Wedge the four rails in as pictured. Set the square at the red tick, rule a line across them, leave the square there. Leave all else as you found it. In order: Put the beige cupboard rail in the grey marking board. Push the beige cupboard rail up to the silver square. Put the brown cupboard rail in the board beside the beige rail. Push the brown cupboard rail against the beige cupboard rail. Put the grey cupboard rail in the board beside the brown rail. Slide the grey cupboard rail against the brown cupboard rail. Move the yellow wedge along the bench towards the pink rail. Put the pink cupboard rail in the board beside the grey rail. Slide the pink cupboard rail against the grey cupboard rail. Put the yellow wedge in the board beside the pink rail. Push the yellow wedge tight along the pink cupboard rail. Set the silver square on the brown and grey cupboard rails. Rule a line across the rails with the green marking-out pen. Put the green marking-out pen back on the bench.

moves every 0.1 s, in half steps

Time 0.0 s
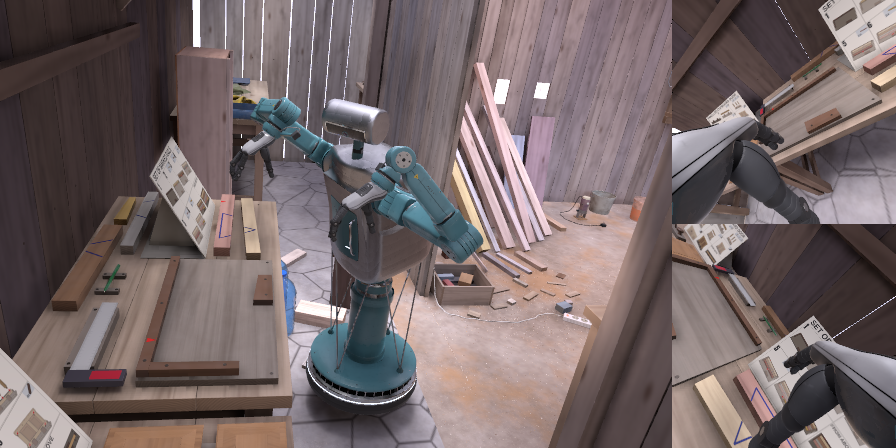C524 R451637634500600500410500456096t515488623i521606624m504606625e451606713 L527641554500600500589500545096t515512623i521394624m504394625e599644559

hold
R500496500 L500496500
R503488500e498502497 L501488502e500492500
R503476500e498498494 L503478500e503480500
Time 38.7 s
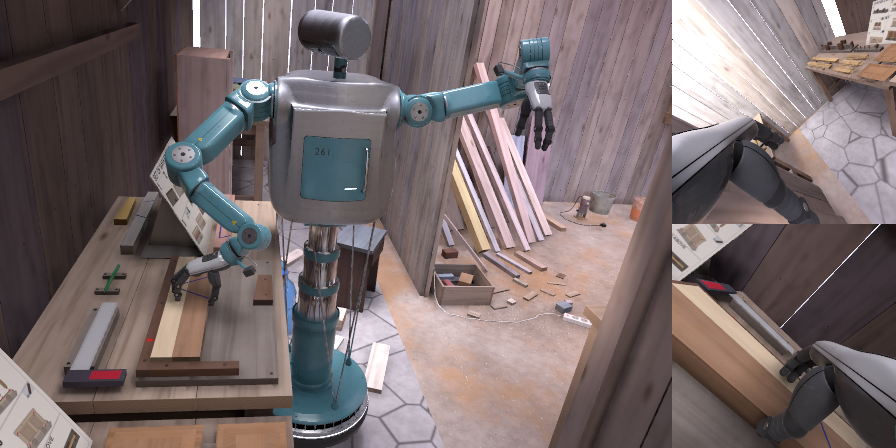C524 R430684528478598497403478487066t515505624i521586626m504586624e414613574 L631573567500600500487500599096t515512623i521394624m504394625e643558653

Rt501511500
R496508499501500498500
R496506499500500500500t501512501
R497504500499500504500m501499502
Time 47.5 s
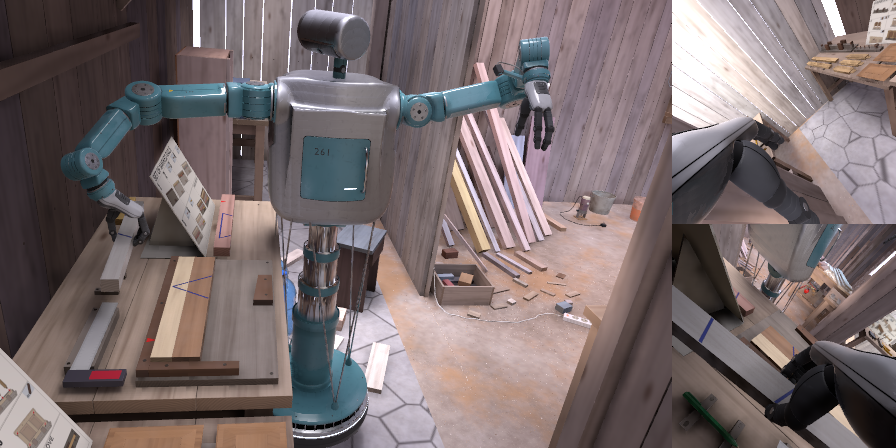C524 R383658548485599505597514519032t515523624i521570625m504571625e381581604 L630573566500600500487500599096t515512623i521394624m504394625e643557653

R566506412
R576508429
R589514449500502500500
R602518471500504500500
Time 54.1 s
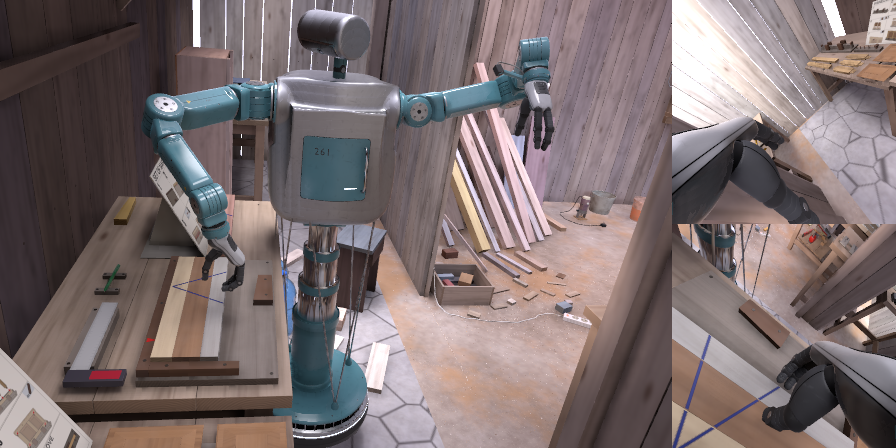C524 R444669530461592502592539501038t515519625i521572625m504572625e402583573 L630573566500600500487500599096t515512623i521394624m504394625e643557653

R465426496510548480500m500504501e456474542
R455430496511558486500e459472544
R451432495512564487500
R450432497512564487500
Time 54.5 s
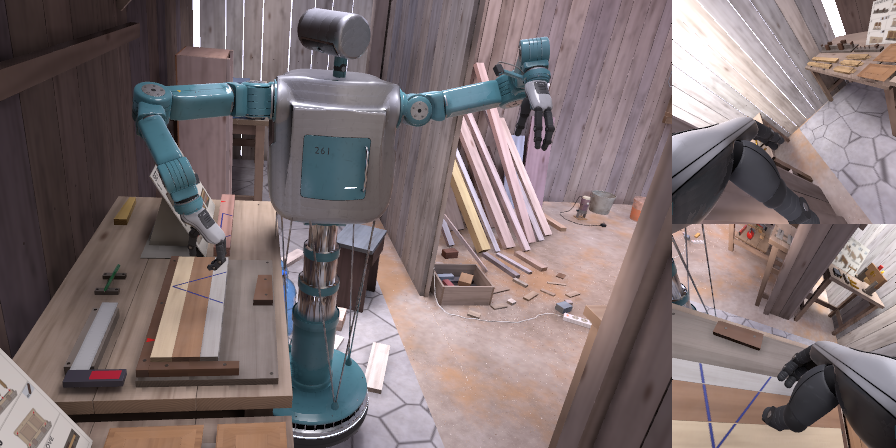C524 R435654530478595523589529464041t515519625i521575625m504575625e392578583 L630573566500600500487500599096t515512623i521394624m504394625e643557653

R450432497510564487500
R450432497508564486500
R448432499505564484500
R447432500505562484500
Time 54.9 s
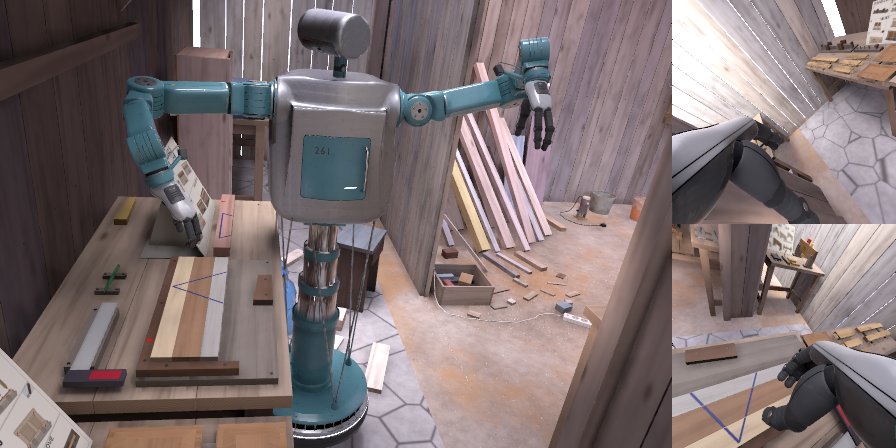C524 R425639530503595532565523427041t515519625i521575625m504575626e384576595 L630573566500600500487500599096t515512623i521394624m504394625e643557653

R447430500502562484500
R449432501499562484500
R448432503499562484500
R449432504498562483500
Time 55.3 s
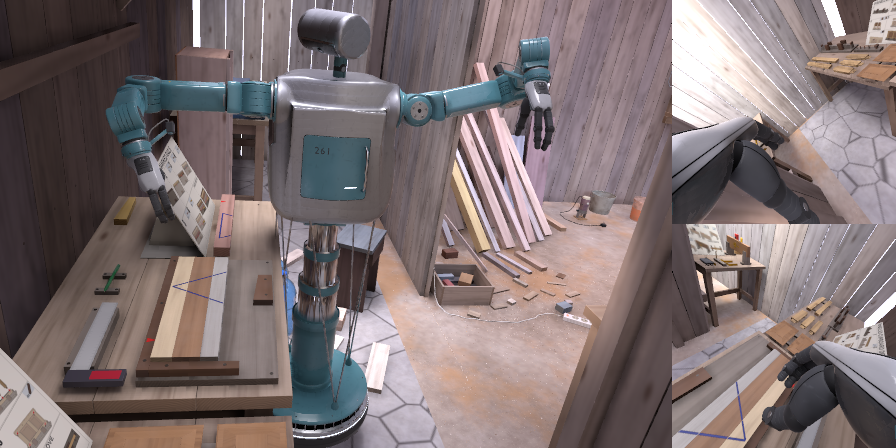C524 R414624530528593525528517405041t515519625i521575625m504575626e379577609 L630573566500600500487500599096t515512623i521394624m504394625e643557653

R450432503495562484500e486518562
R452434504494562485500e491522558
R452434507492560487500e495522554
R455436506490558487500e496520545
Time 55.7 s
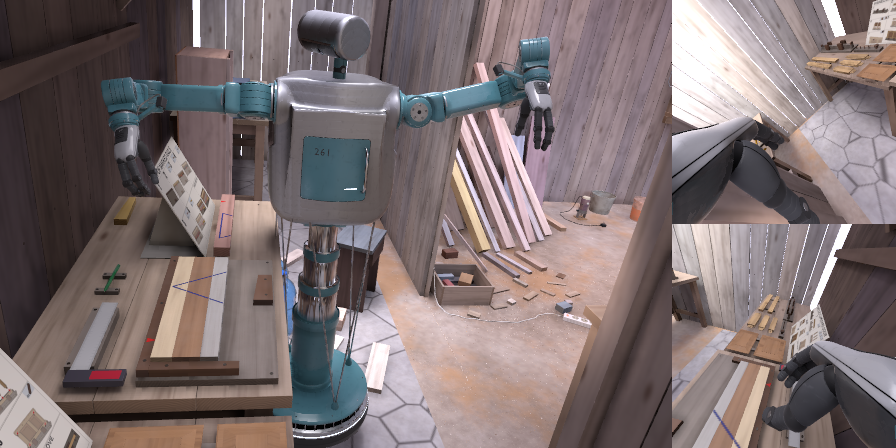C524 R404609530545589502484510402041t515519625i521575625m504575626e376581622 L630573566500600500487500599096t515512623i521394624m504394625e643558653

R462446504491550488500e499516532
R470456503493540492500
R479470502494528495500
R489482502497516498500
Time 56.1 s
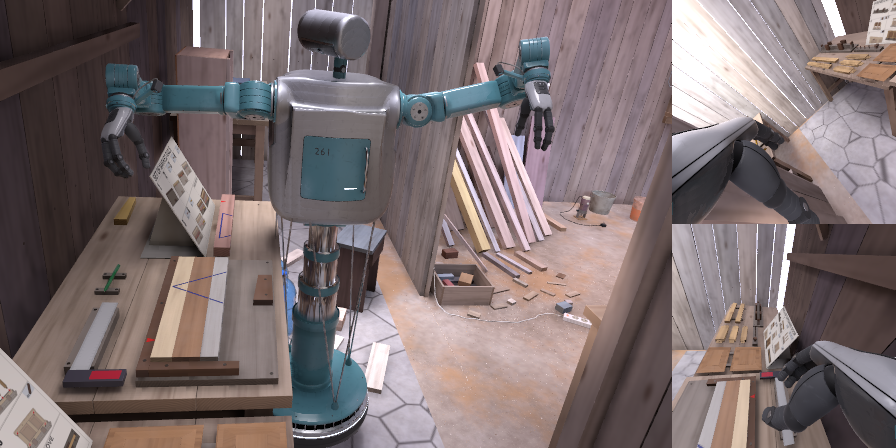C524 R399601530548586485459507409041t515519625i521575625m504575626e376583627 L630573566500600500487500599096t515512623i521394624m504394625e643557653

R494492501498508499500
hold
R500500500
hold
B500500499
B498502492
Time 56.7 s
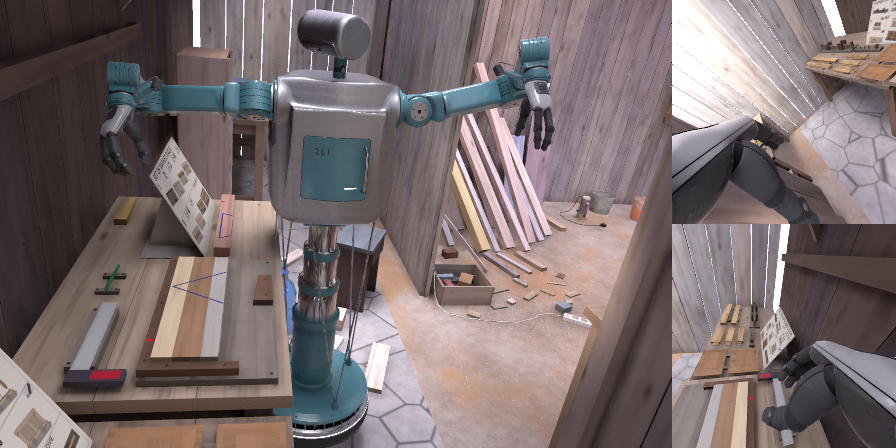C524 R398600530548586484457507410041t515519625i521575625m504575626e376584628 L630573566500600500487500599096t515512623i521394624m504394625e643557653

B495505479
B492508465
B490511452
B488513442
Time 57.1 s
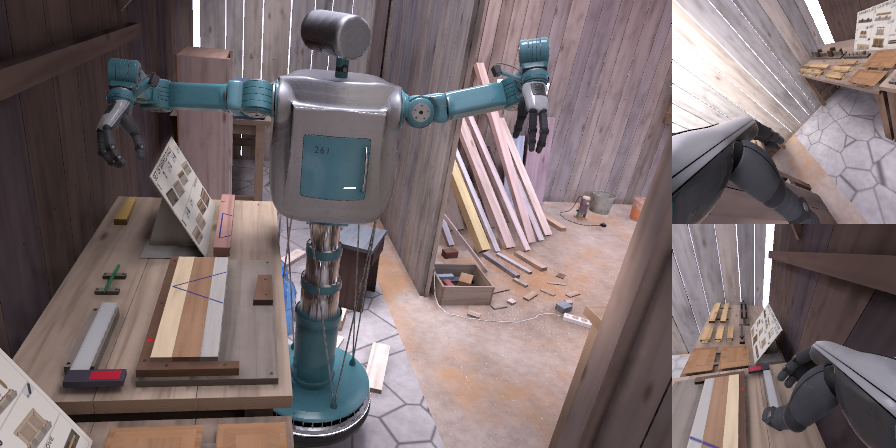C524 R390600546546586479448507415041t515519625i521575625m504575626e377583645 L624573558500600500497500600096t515512623i521394624m504394625e646557643

B486515435
B485516431
B485516430
B485515433
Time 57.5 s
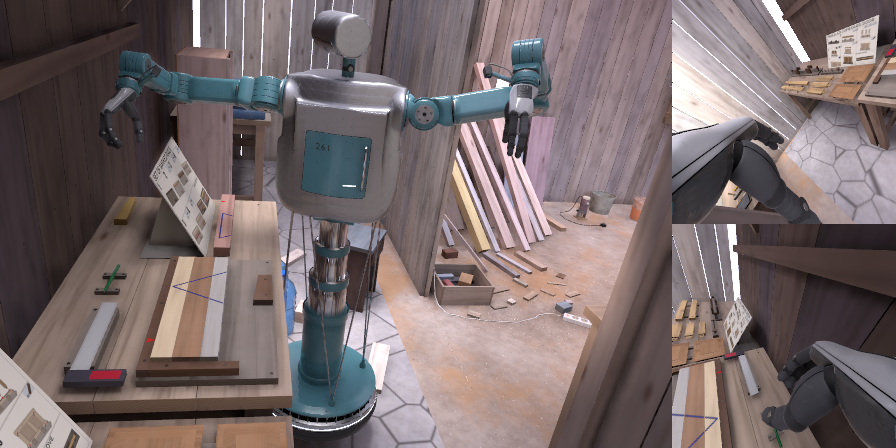C524 R377600581540586470431507427041t515519625i521575625m504575626e386584680 L609573543500600500518500598096t515512623i521394624m504394625e648557621

B487514439
B489512448
B491509460
B494506473
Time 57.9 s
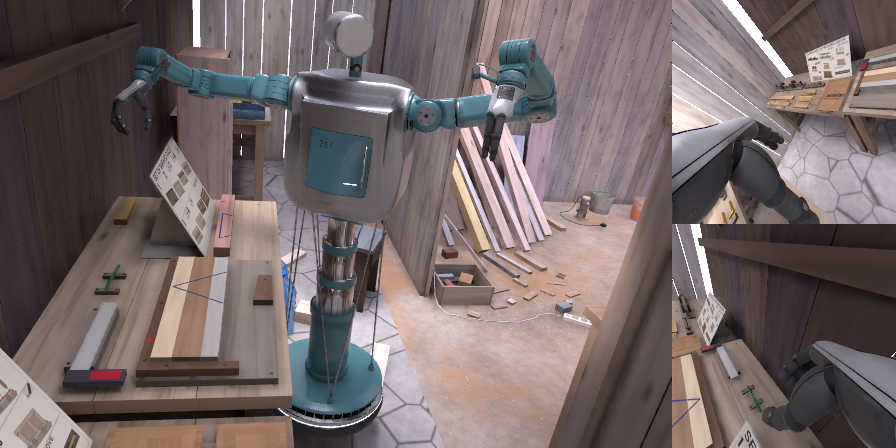C524 R373600609535586463420506440041t515519625i521575625m504575626e398584706 L596573534500600500534500594096t515512623i521394624m504394625e647557605

B497503487
B500499492
B500496484
B499493469
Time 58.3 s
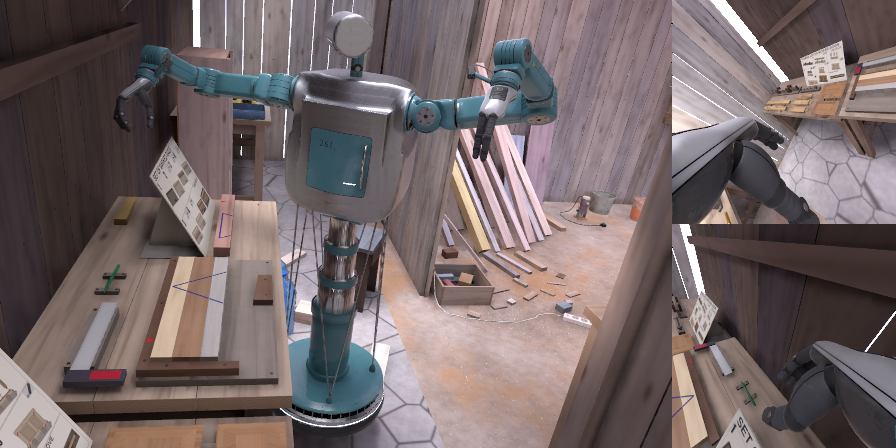C524 R371600616533586462418507443041t515519625i521575625m504575626e401583712 L590573531500600500538500592096t515512623i521394624m504394625e644557600

B499489455
B498487444
B498485436
B498484432
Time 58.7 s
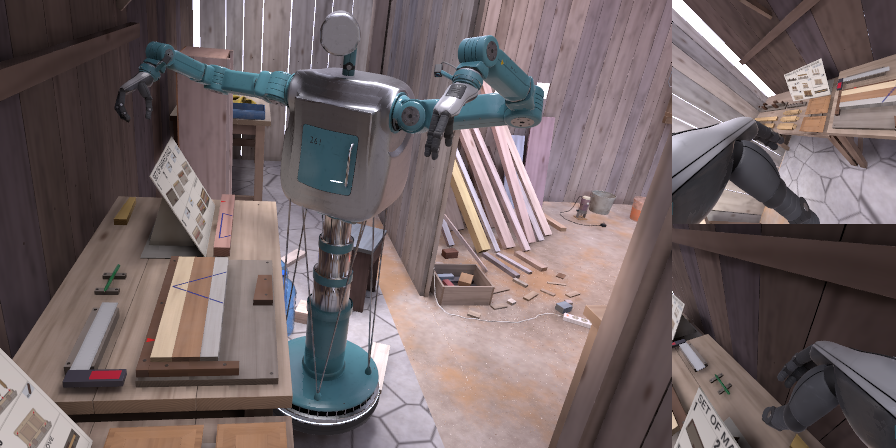C524 R361600646526586457410507458041t515519625i521575625m504575626e406584736 L562573526500600500553500585096t515512623i521394624m504394625e627557584

B498484431
B497485433
B497486438
B498488446
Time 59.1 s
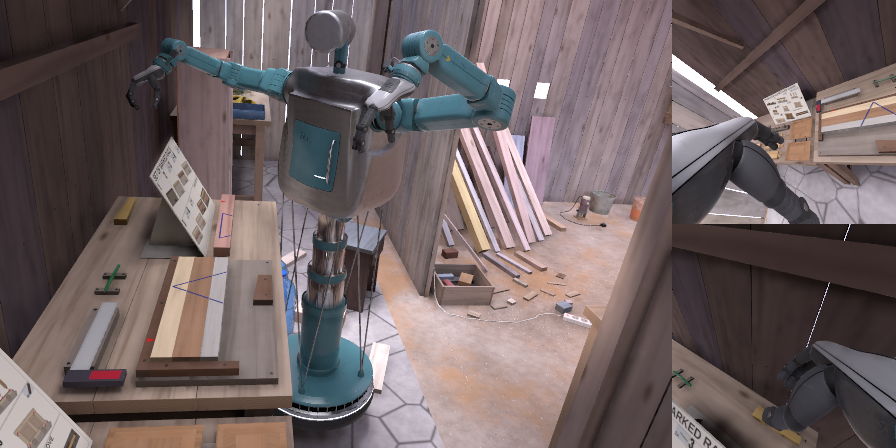C524 R355600685517586452403507478041t515519625i521575625m504575626e418584763 L527573525500600500570500572096t515512623i521394624m504394625e603557569

B499491457
B500493471
B500496486
hold
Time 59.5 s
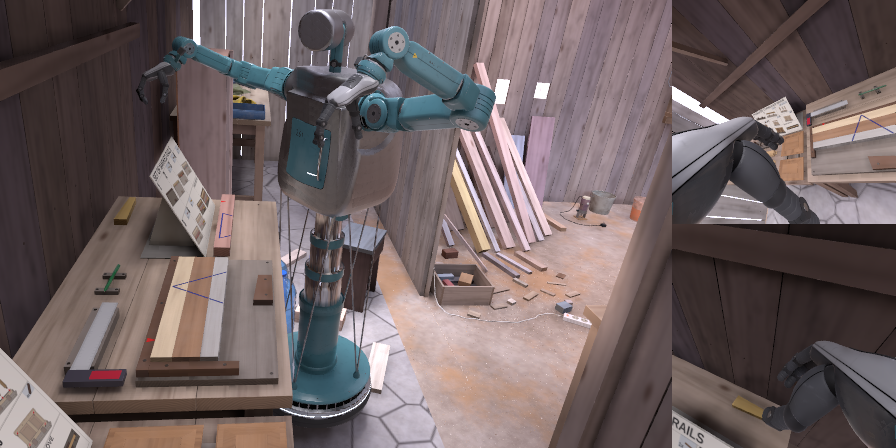C524 R355600703512586451401507487041t515519625i521575625m504575626e425584775 L511573527500600500576500565096t515512623i521394624m504394625e591557563

hold
hold
hold
hold
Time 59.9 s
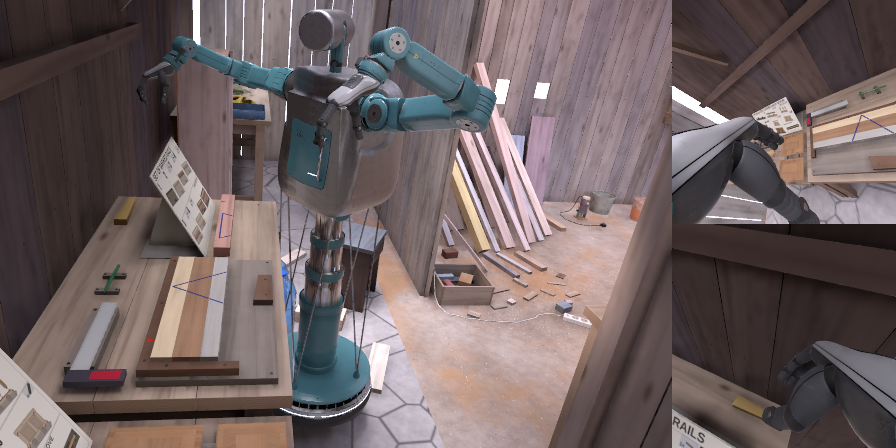C524 R355600703512586451401507487041t515519625i521575625m504575626e425583774 L511573527500600500576500565096t515512623i521394624m504394625e591557563

hold
hold
hold
R500506500 L500506500
R498522501e507494506 L497520499e501514502
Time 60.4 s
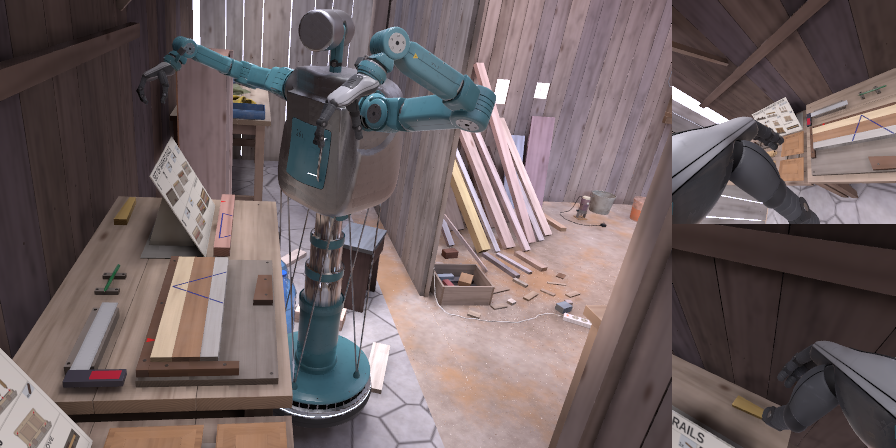C524 R355600703512586451401507487041t515519625i521575625m504575626e425584775 L511573527500600500576500565096t515512623i521394624m504394625e591558563

R500540500e512490509 L497538499e501528504
R499550498e511496507 L500550500e501544502
R499548498e510502503 L500548500e499550498
R500542500e509506501 L500542500e499546498
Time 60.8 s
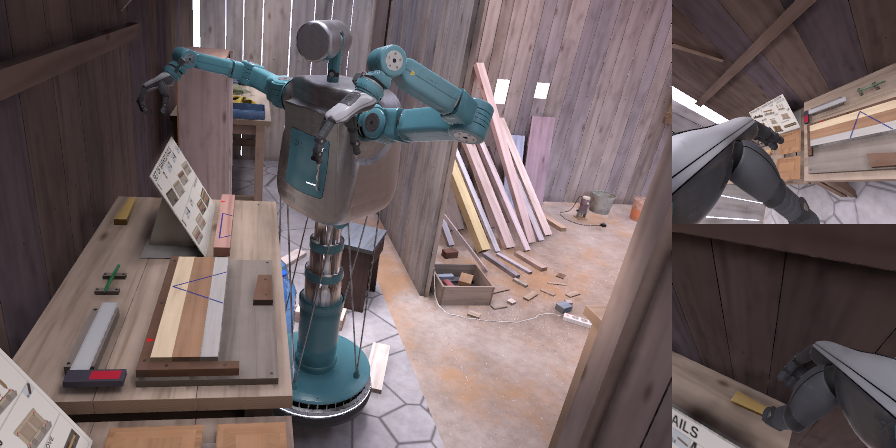C524 R355610703512586451401507487041t515519625i521575625m504575626e428583776 L511583527500600500576500565096t515512623i521394624m504394625e591567563

R503528501e508502499 L503528501e498534501
Re506490498
hold
hold
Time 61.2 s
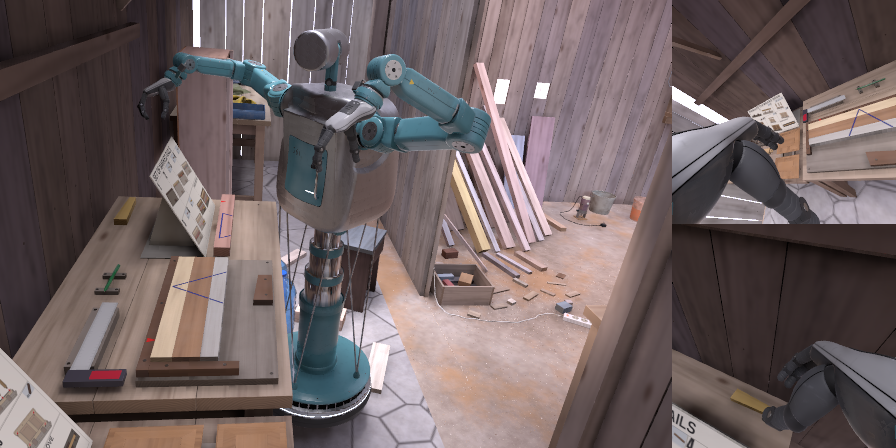C524 R355613703512586451401507487041t515519625i521575625m504575626e429582776 L511586527500600500576500565096t515512623i521394624m504394625e591571564

hold
hold
R493508498
R484518497
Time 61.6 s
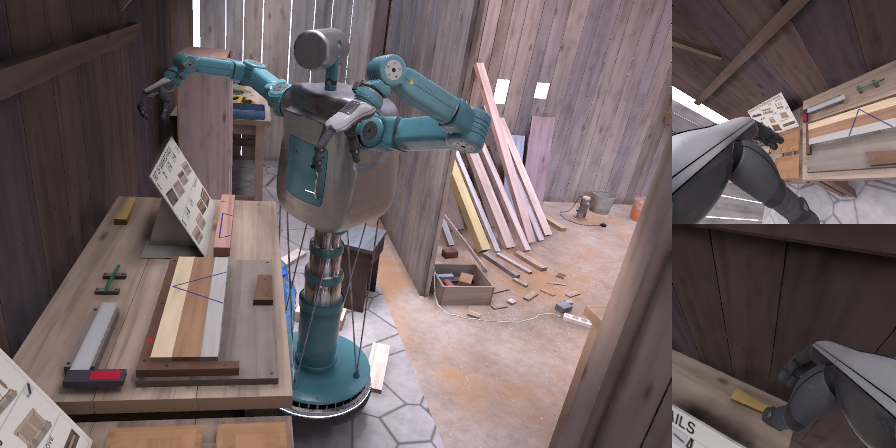C524 R355614703512586451401507487041t515519625i521575625m504575626e429582776 L511586527500600500576500565096t515512623i521394624m504394625e591571563

R471534496
R457548492
R442566487
R434580484
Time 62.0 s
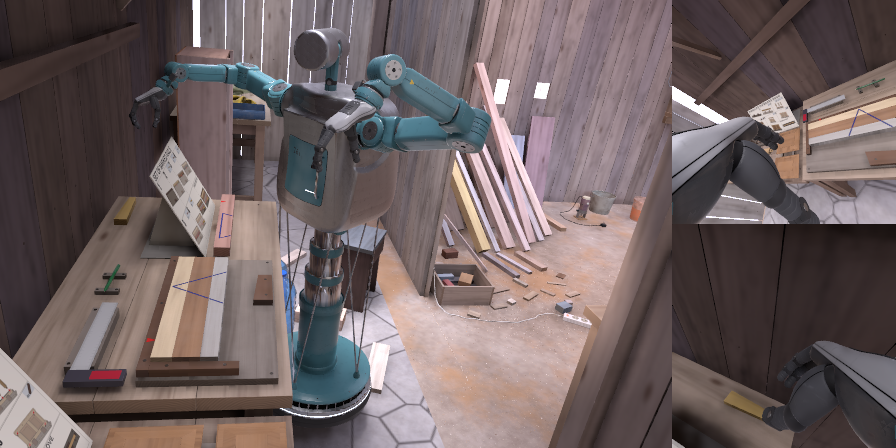C524 R346624701513586451401507487041t515519625i521575625m504575626e422585772 L511586527500600500576500565096t515512623i521394624m504394625e591571563

R439590484
R447598483
R461606482
R474612482
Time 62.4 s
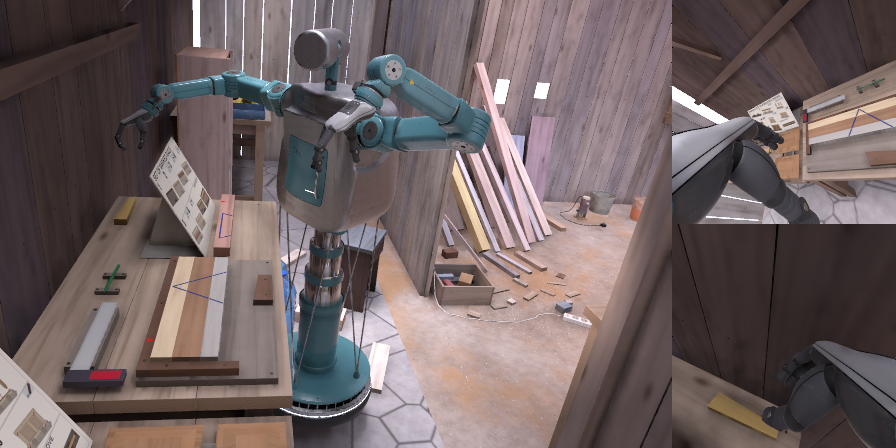C524 R335645697513586451401507487041t515519625i521575625m504575626e413593764 L511586527500600500576500565096t515512623i521394624m504394625e591571563

R486614484
R494614485500500500500
R498606488
R498596490
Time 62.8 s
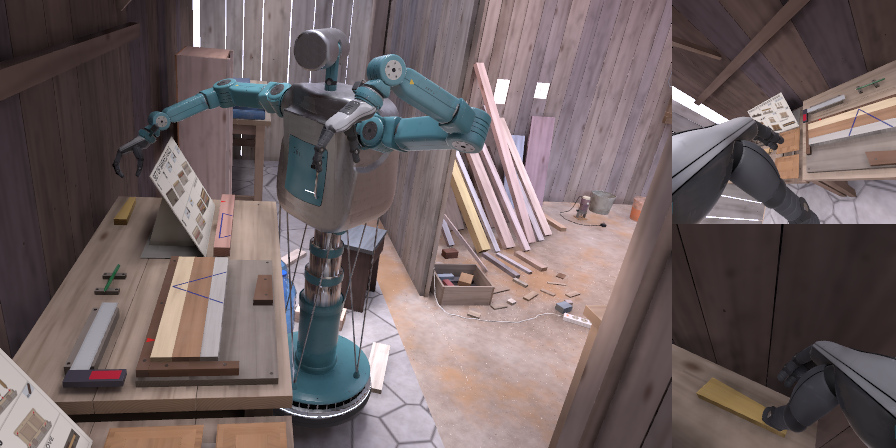C524 R333669694513586451401508486041t515519625i521575625m504575626e407601758 L511586527500600500576500565096t515512623i521394624m504394625e591571563

R498576494
R499558498
R500536500
R500522500
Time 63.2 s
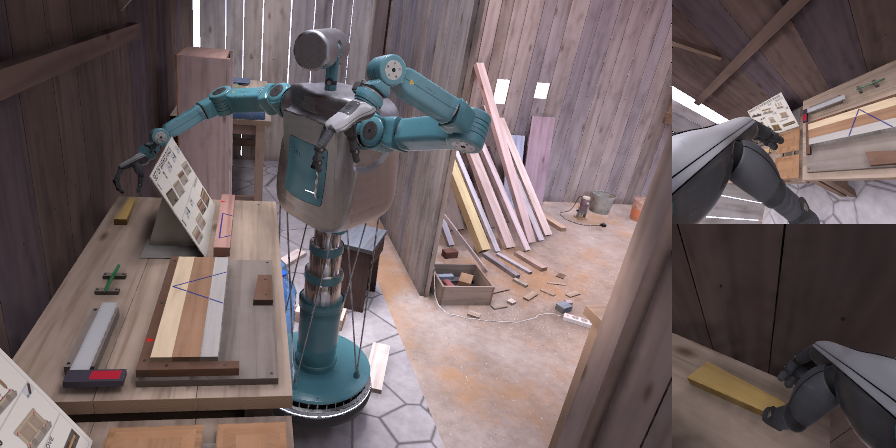C524 R332682693513586451401507487041t515519625i521575625m504575626e406607754 L511586527500600500576500565096t515512623i521394624m504394625e591571563

hold
hold
hold
R498510501
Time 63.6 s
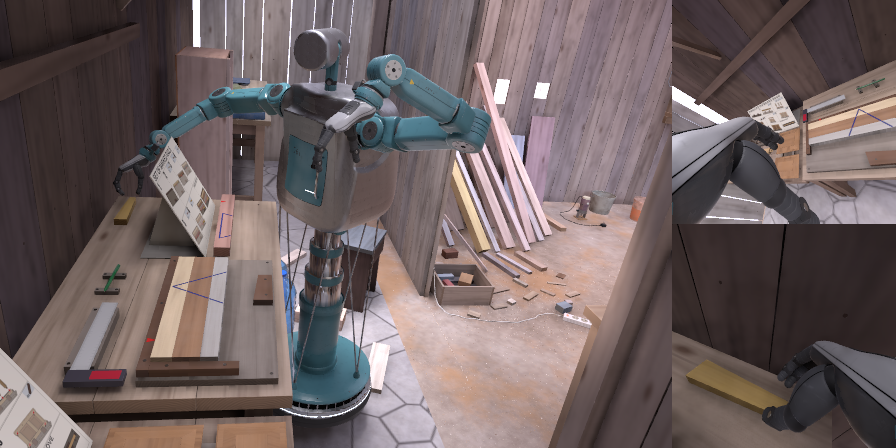C524 R332683693513586451401507487041t515519625i521575625m504575626e406608753 L511587527500600500576500565096t515512623i521394624m504394625e591571563

R498520501
R499534498
R499542498t500504500i500498500m500497500
R500538500t500509500i500492500m500491500
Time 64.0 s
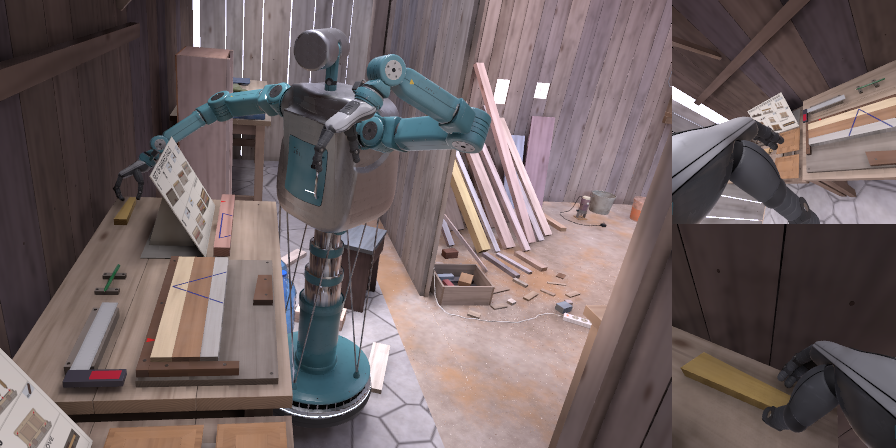C524 R332689693513586451401507487041t515519625i521575625m504575626e405612751 L511587527500600500576500565096t515512623i521394624m504394625e591571563

R498524501t500513500i500489500m500488500
R498512501t500512500i500489500m500487500
R500504500t500504500i500490500m500494500
Rt500506498i500497499m500498499
